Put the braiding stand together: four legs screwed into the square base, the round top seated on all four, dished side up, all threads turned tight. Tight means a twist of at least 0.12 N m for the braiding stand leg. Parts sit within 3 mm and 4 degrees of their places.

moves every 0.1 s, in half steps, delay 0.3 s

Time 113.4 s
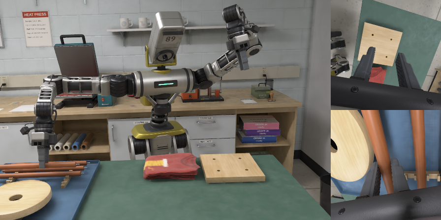C515 R382616505500594466499534594019e367552594 L577535543523597488503487401036e599513605

R535488482496466507500
R545484477495456509500
R553482473494448511500
R553482473494446511500
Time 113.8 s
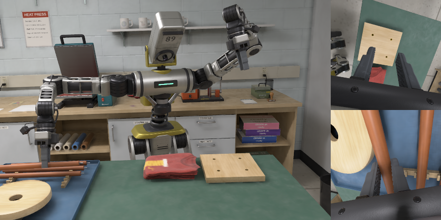C515 R387614503503593465481535592019e368553591 L577535543523597488503487401036e599513605

R553480473494446511500
R555480474494446511500
R557480474492446510500
R558482477491446510500
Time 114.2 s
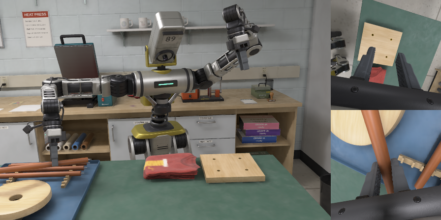C515 R397611498509593464449536578019e369554587 L577535543523597488503487401036e599513605

R559482480489446507500
R561482482485448506500
R563480483484448505500
R564480485484446505500
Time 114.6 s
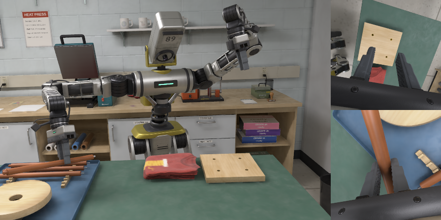C515 R411606492519591464417534544019e371557578 L577535543523597488503487401036e599513605

R564482485484446505500
R566482486484448503500
R569480489483448501500e514502469
R570480491482448498500e513498475
